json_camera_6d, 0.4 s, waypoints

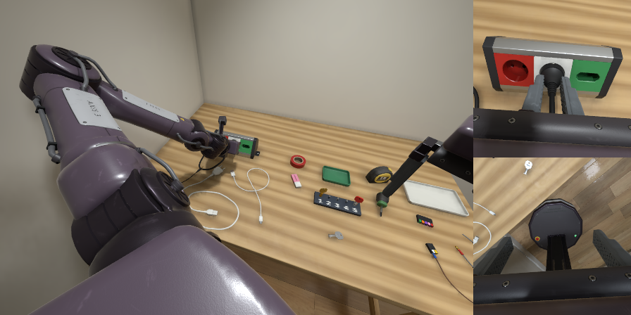R 260 78 239, 0 71 70, 59 57 -57, 110. L -22 -54 794, 25 -9 96, 95 23 -23, 22. Camera 585, 0 -71 -70
{"right": {"position": [0.260, 0.078, 0.239], "rotation": [0.806, -0.416, 0.422, 0.593, 0.566, -0.573], "gripper": 0.110}, "left": {"position": [-0.022, -0.054, 0.794], "rotation": [0.202, -0.969, -0.141, 0.946, 0.231, -0.229], "gripper": 0.022}}

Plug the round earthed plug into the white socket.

{"right": {"position": [0.262, 0.075, 0.244], "rotation": [0.805, -0.415, 0.423, 0.593, 0.565, -0.573], "gripper": 0.110}, "left": {"position": [-0.022, -0.054, 0.790], "rotation": [0.199, -0.970, -0.137, 0.945, 0.227, -0.234], "gripper": 0.046}}
